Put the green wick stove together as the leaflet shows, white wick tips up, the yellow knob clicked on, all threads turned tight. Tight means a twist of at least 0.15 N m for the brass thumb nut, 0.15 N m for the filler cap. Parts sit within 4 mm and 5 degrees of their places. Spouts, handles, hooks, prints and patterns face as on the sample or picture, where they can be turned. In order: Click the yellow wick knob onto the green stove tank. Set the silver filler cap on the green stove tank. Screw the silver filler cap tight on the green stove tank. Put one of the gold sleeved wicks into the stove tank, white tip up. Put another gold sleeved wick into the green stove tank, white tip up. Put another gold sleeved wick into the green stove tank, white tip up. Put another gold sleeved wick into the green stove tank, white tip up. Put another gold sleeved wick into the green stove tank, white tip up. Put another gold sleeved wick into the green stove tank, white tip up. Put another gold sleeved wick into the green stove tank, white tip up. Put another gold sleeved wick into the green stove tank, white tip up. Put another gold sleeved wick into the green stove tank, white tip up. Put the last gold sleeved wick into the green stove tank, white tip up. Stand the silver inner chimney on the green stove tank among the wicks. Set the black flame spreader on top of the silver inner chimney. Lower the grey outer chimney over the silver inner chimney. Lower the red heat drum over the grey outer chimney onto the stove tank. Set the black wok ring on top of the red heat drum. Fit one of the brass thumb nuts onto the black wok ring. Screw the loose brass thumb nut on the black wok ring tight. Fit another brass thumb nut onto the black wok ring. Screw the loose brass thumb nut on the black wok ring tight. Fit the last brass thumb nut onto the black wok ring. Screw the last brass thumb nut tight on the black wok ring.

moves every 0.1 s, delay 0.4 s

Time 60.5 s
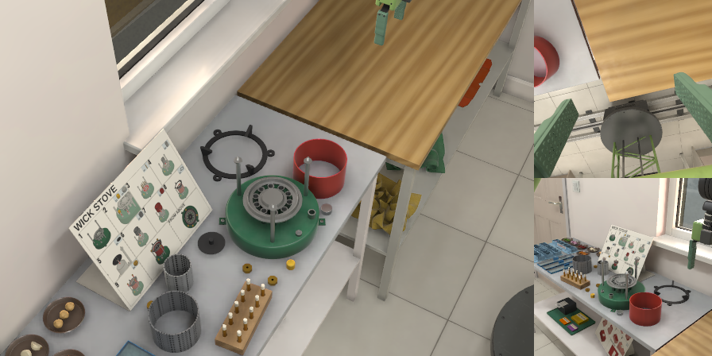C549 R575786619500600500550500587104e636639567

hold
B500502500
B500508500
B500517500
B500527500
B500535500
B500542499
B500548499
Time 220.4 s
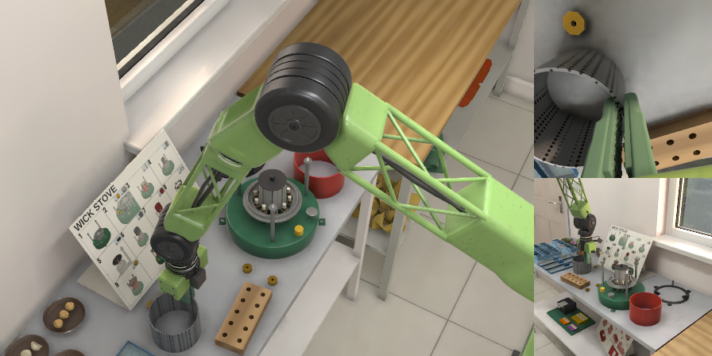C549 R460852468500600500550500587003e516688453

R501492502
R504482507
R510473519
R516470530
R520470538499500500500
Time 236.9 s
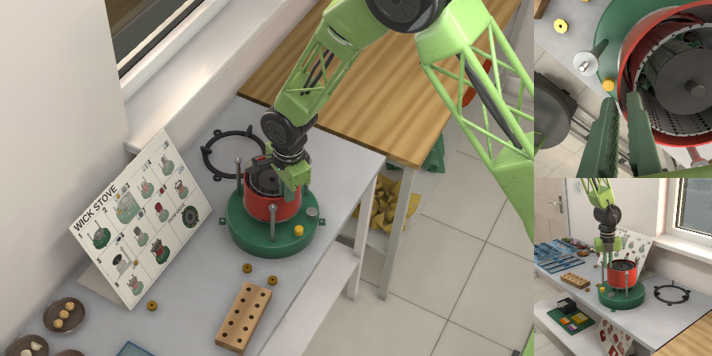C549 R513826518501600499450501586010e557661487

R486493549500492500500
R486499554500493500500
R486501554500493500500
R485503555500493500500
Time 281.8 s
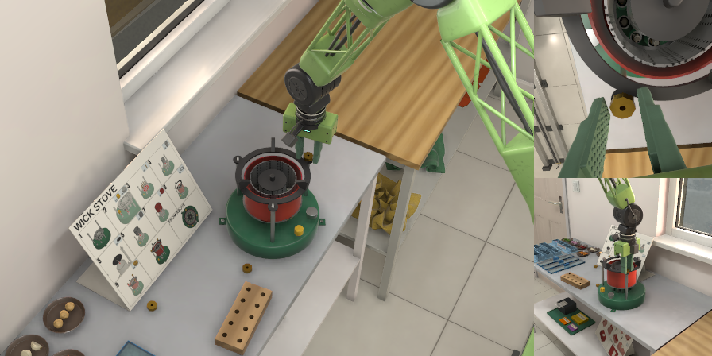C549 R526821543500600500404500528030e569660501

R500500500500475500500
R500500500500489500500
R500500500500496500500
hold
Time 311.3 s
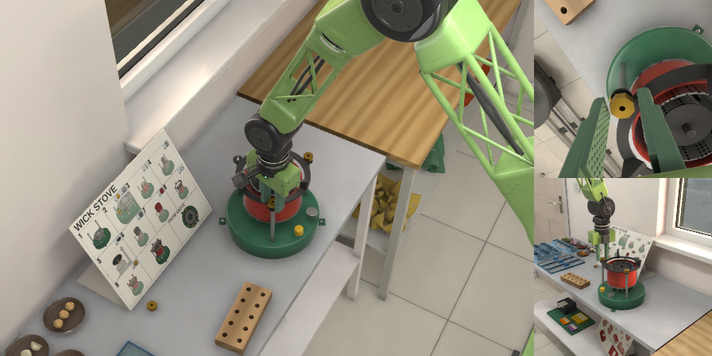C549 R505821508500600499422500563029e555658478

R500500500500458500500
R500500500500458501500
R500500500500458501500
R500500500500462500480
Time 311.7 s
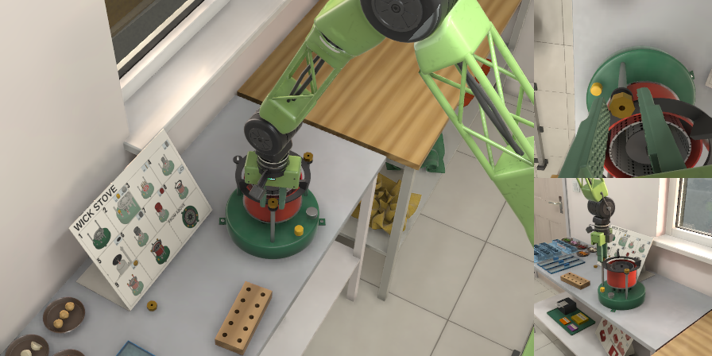C549 R505821508500600500400500506029e554658478

R500500500500475500500
R500500500500489500500
R500500500500497500500
hold
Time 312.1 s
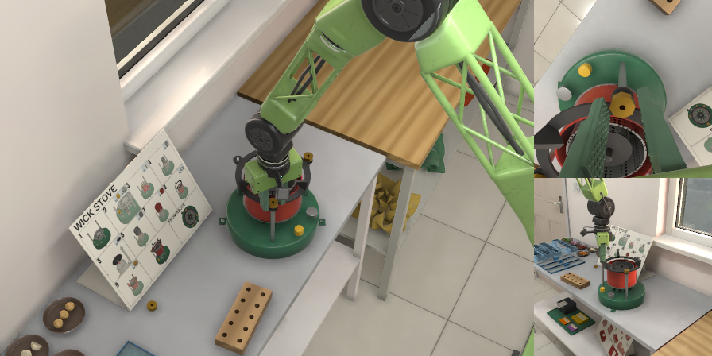C549 R506821508500600500415500447029e555658478

hold
R500499500500517500500
R500499500500535500500
R500499500500542500500
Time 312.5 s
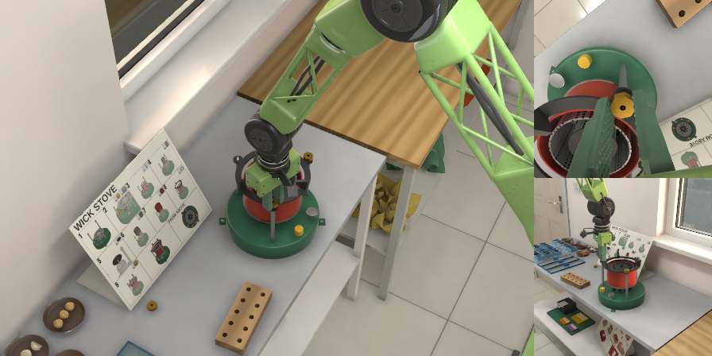C549 R506821508500600500425500434020e554658478

R500499500500542500500
R499499500500542500500
R499499500500542500500
R499499500500542500500
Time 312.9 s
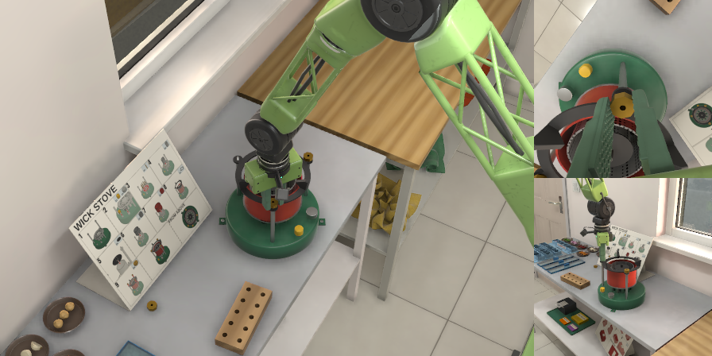C549 R506821508500600500408500462020e555658478

R499499500500542500500
R499499500500542500500
R499499500500542500500
R499499500500543500500
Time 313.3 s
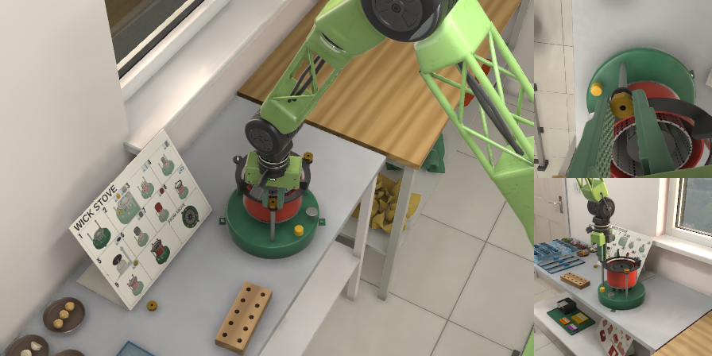C549 R506821508500600500403500522020e555658478

R499499500500543500500
R499499500500542500500
R499499500500542500500
R499499500500542500500
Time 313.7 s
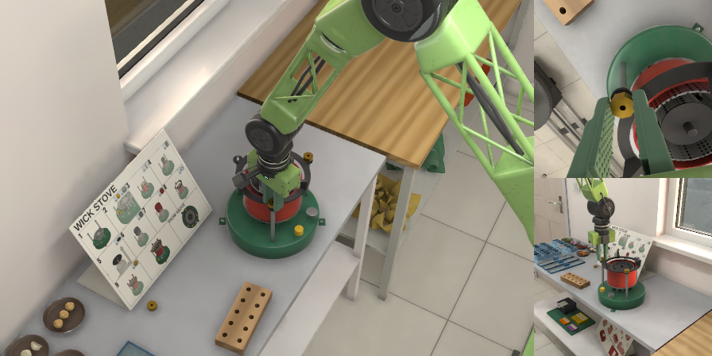C549 R506821508500600500434500575020e555658478

R499499500500542500500
R499499500500542500500
R499499500500542500500
R499499501500542500500
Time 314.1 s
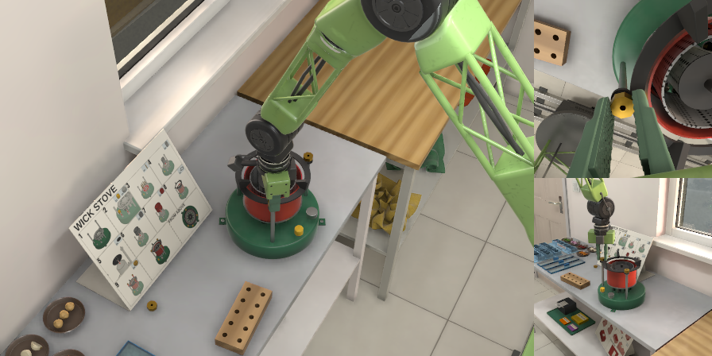C549 R506821508500600500490500600020e555658478

R499499501500542500500
R499499501500542500500
R499499501500543500500
R499499501500543500500
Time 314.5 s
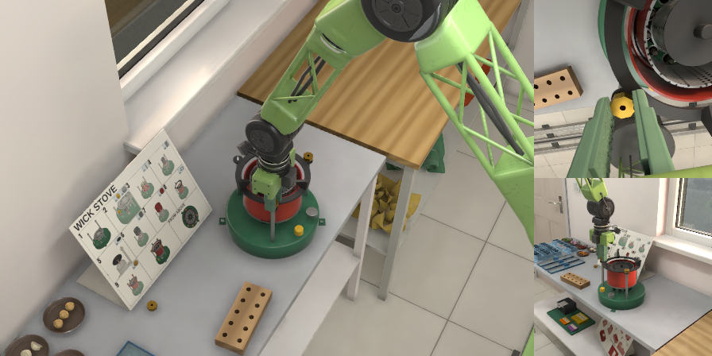C549 R506821508500600500550500587020e555658478

R499499501500542500500
R499499501500542500500
R499499501500542500500
R499499501500542500500
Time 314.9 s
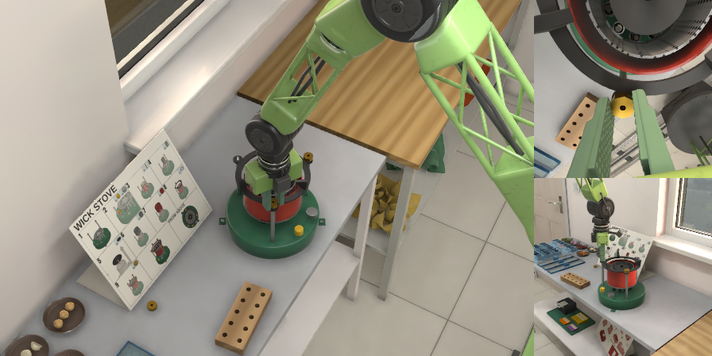C549 R506821508500600500591500541020e554658478

R499499501500542500500
R499499501500542500500
R500499501500542500500
R500499501500542500500
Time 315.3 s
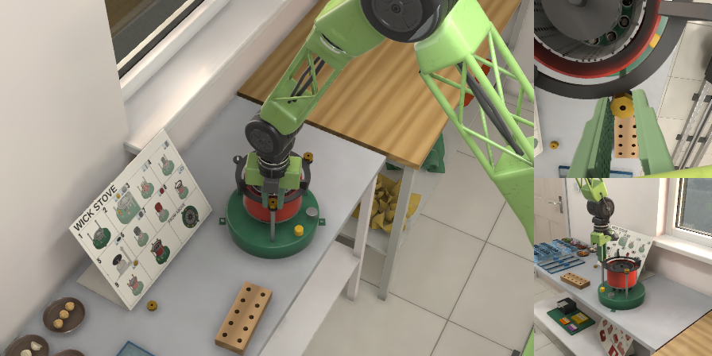C549 R506821508500600500598500480020e554658478

R500499501500543500500
R500499501500543500500
R500499501500542500500
R500499500500541500500
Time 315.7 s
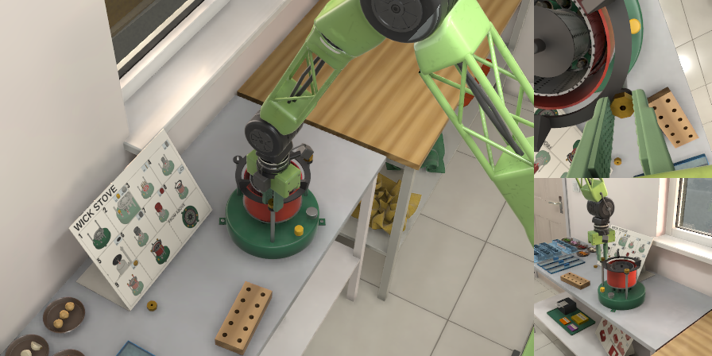C549 R506821508500600500568500427020e554658478

R500499500500532500500
R500499500500520500510
R500499501500510500509
hold
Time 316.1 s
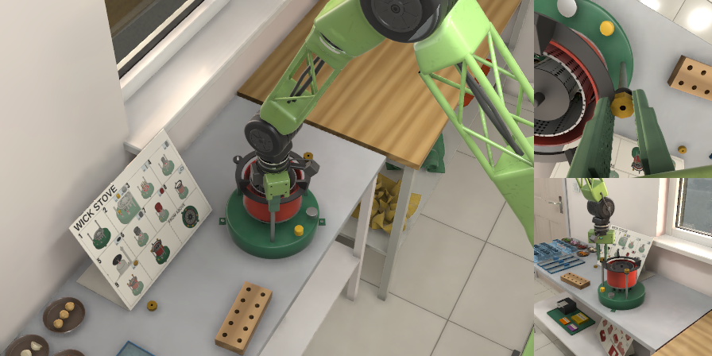C549 R506821508500600500505500400020e554658478

R500501500
R500501499500498500500
R500500500500486500500
R500499500500470500500
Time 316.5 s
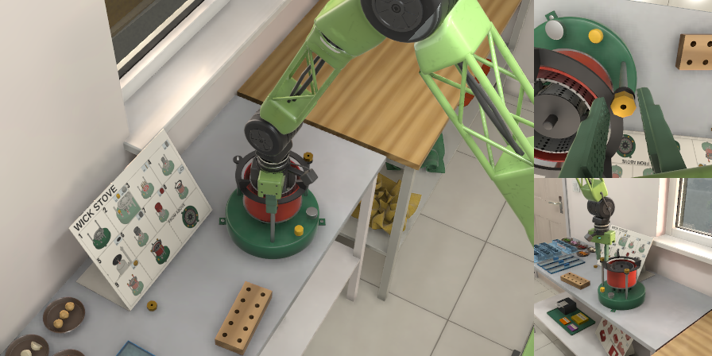C549 R506821508500600500485500401029e554658478

R500500500500460500500
R500500500500458500500
R500500500499458500500
R500500500499458500500
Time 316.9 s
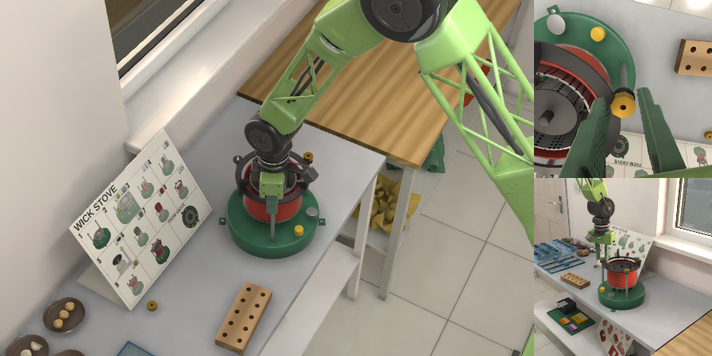C549 R505821508500600500500500400029e554658478

R500500500500458500500
R500500500500458500500
R500500500500458500500
R500500500500458500500
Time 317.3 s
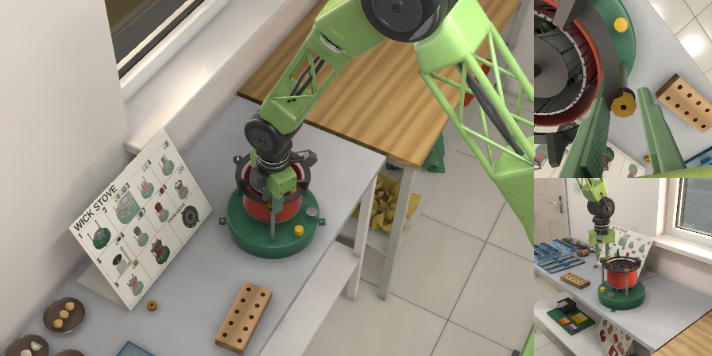C549 R505821508500600500558500418029e554658478

R500500500500458500500
R500500500500458500500
R500500500500458500500
R500500500500458500500
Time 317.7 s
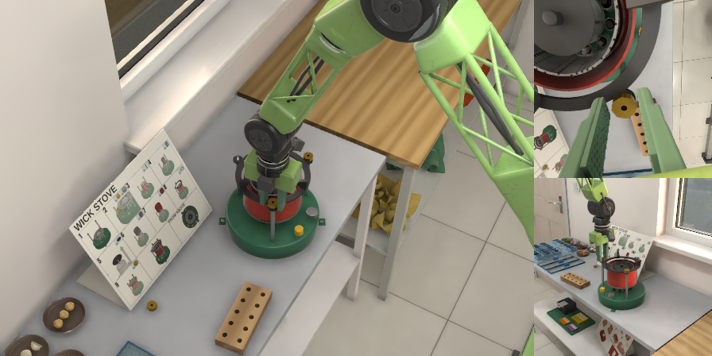C549 R505821508500600500594500467029e554658478

R500500500500458500500
R500500500500458500500
R500500500500458500500
R500500500500458500500
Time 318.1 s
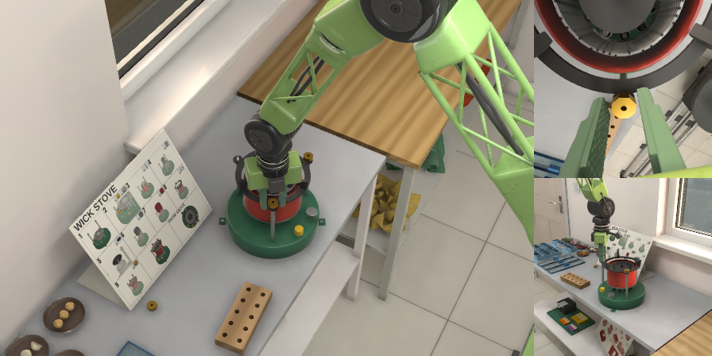C549 R506821508500600500596500528029e554658478

R500500500500458500500
R500499500500459500500
R500500500500459500500
R500501500500458500500
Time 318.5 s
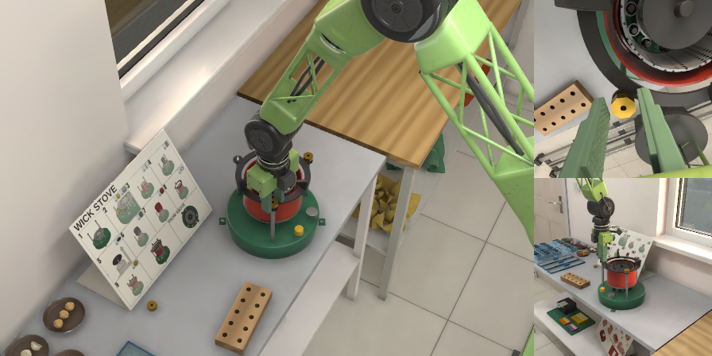C549 R505821508500600500561500579029e554658478

R500500500500458500500
R500500500500458500500
R500500500500458500500
R500500500500458500500
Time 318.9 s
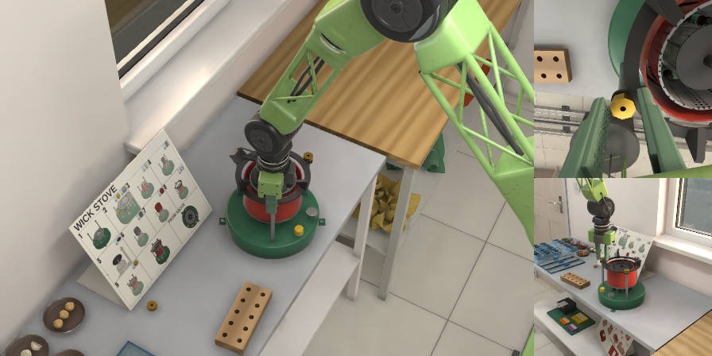C549 R505821508500600500505500600029e554658478

R500500500500458500500
R500500500500458500500
R500500500500458500500
R500500500500458500500
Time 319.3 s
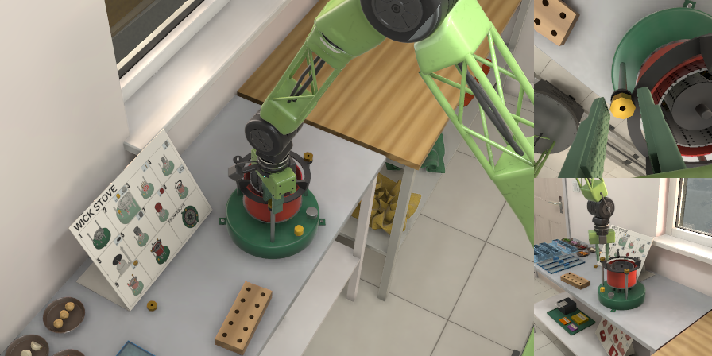C549 R505821508500600500446500584029e554658478

R500500500500458500500
R500500500500458500500
R500500500500458500500
R500500500500458500500
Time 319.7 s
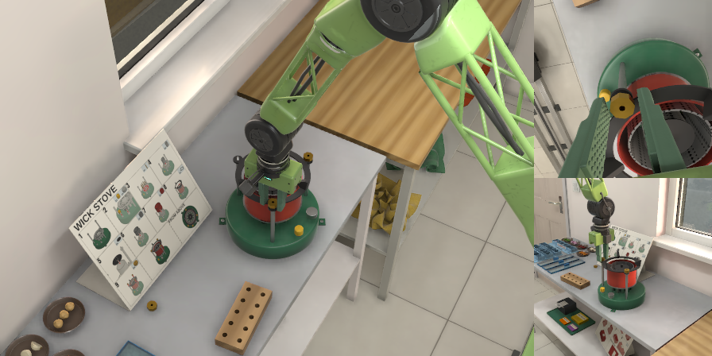C549 R505821508500600500407500537029e554658478

R500500500500458500500
R500500500500462500480
R500500500500475500500
R500500500500489500500
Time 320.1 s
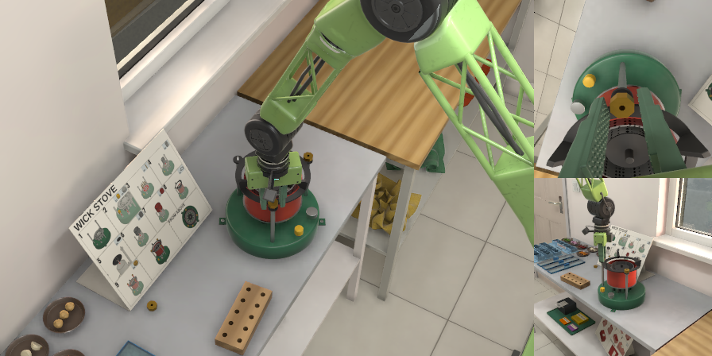C549 R505821508500600500403500475029e554658478

R500500500500497500500
R500500500500499500500
hold
hold
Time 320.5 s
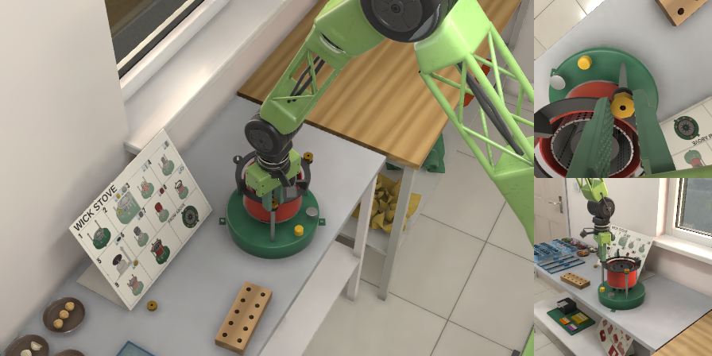C549 R506821508500600500424500435021e554658478

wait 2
R500500500500518500500
R500500500500535500500
R500500500500542500500
R499500500500542500500
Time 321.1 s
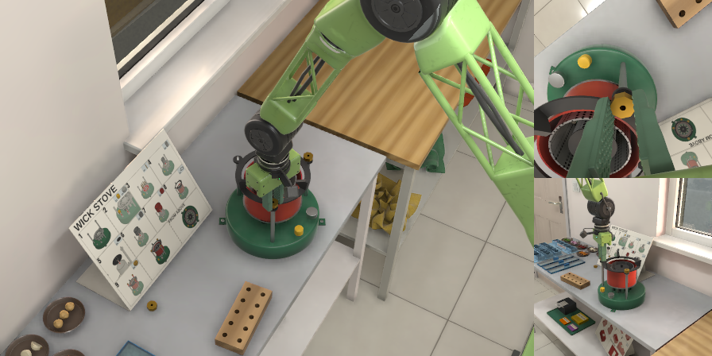C549 R506821508500600500425500434020e554658478

R499500500500542500500
R499500500500542500500
R499500500500542500500
R499500500500542500500
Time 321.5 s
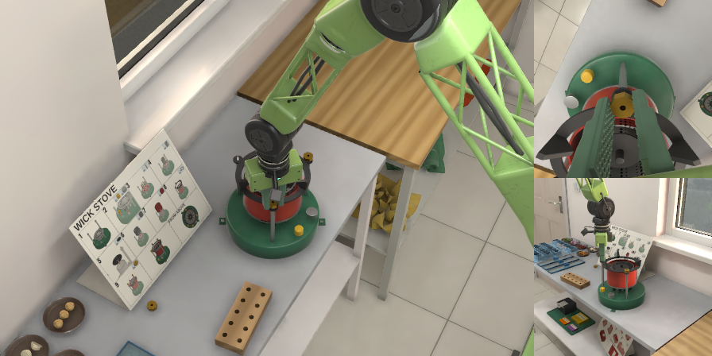C549 R506821508500600500403500476020e554658478

R499500500500542500500
R499500500500543500500
R499500500500543500500
R499500500500542500500
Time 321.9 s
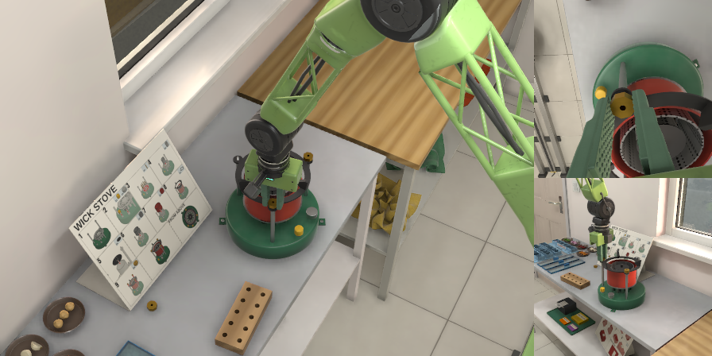C549 R506821508500600500407500537020e554658478

R499500500500542500500
R499500500500542500500
R499500500500542500500
R499500500500542500500
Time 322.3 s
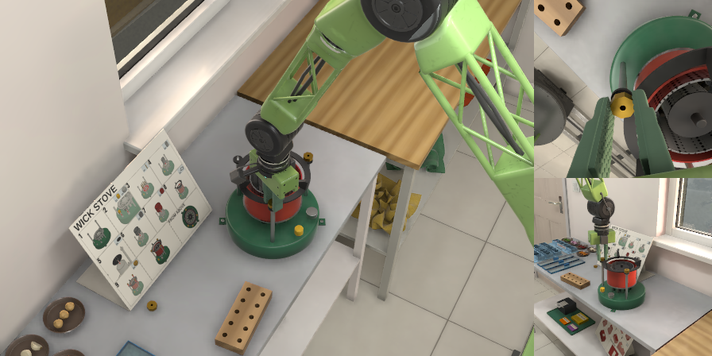C549 R506821508500600500447500585020e554658478

R499500500500542500500
R499500500500542500500
R499500500500543500500
R499500501500543500500
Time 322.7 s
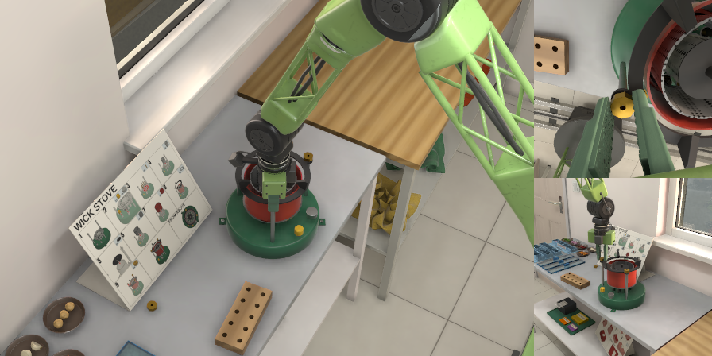C549 R506821508500600500506500600020e554658478

R499500501500542500500
R499500501500542500500
R499500500500542500500
R499500501500542500500
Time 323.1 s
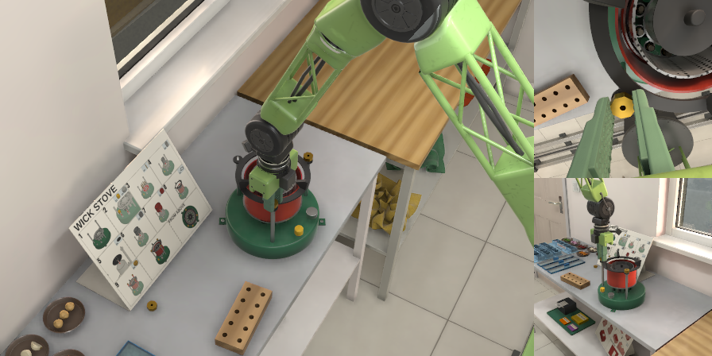C549 R506821508500600500564500577020e554658478

R499500501500542500500
R499500501500542500500
R499500501500542500500
R499500501500543500500
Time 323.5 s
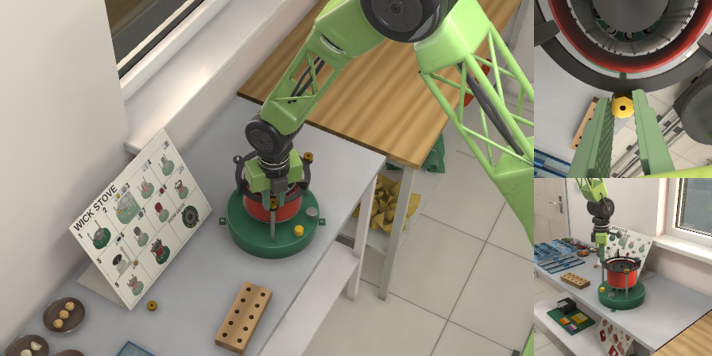C549 R506821508500600500597500526020e554658478

R499500501500543500500
R499500501500542500500
R500500501500542500500
R500500501500542500500
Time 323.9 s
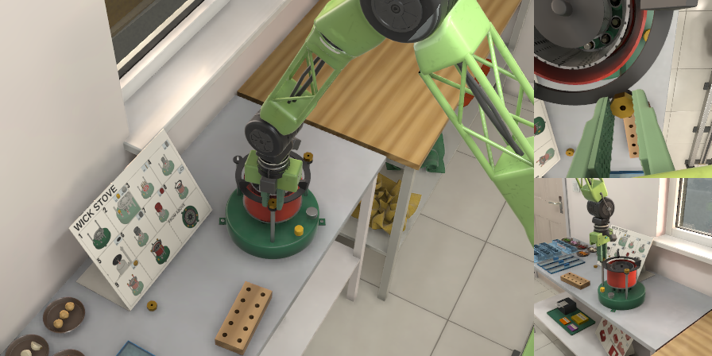C549 R506822508500600500594500465020e554658478

R500500501500542500500
R500500500500542500500
R500500500500542500500
R500500500500532500500
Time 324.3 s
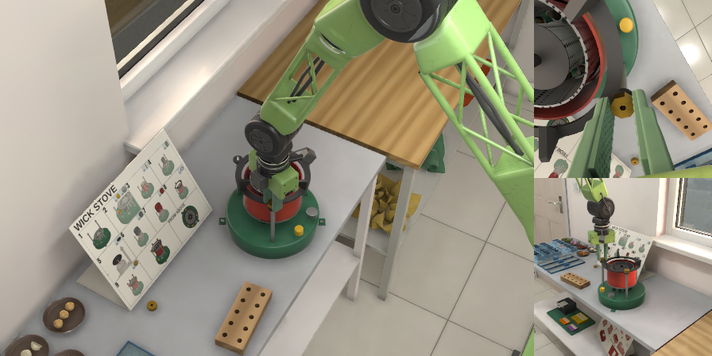C549 R506822508500600500555500416020e554658478

R500500501500520500510
R500500500500510500509
hold
hold
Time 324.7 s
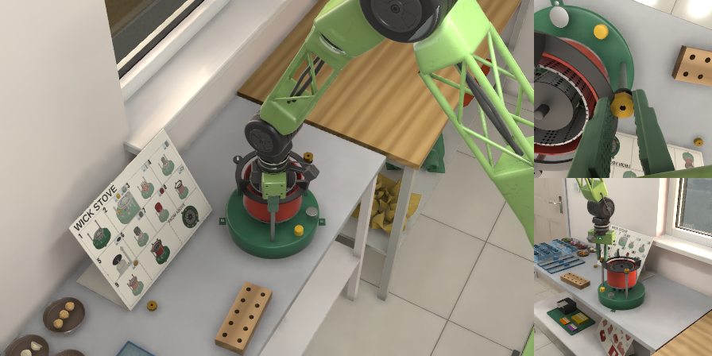C549 R506822508500600500498500400020e554658478

R500499500500498500500
R500500500500486500500
R500500500500470500500
R500500500500460500500
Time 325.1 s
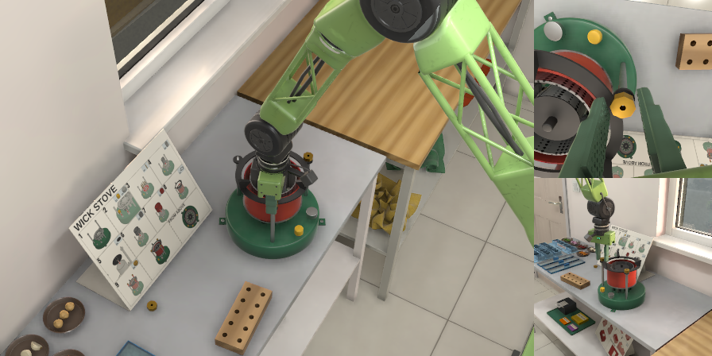C549 R506822508500600500485500401029e554658478

R500500500500458500500
R500500500500458500500
R500500501500458500500
R500500500500458500500
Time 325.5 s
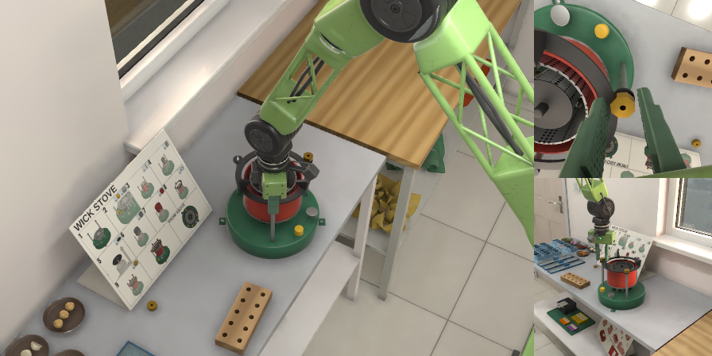C549 R505822508500600500514500401029e554658478

R500500500500458500500
R500500500500458500500
R500500500500458500500
R500500500500458500500
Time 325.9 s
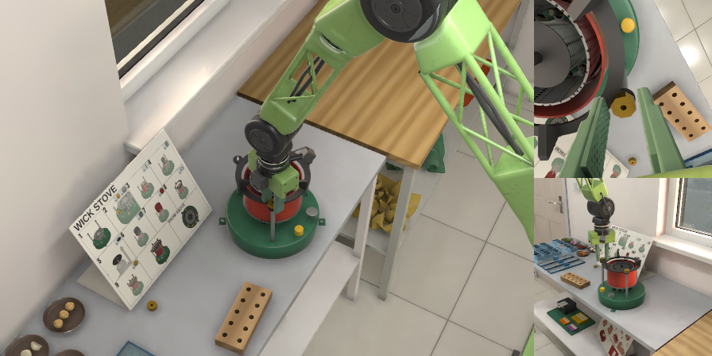C549 R506821508500600500569500428029e554658478

R500500500500458500500
R500500500500458500500
R500500500500458500500
R500500500500458500500
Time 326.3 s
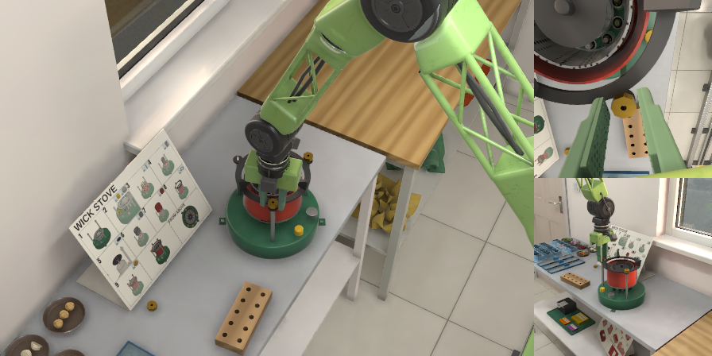C549 R505821508500600500598500481029e554658478

R500500500500458500500
R500500500500458499500
R500500500500458499500
R500500500500458500500
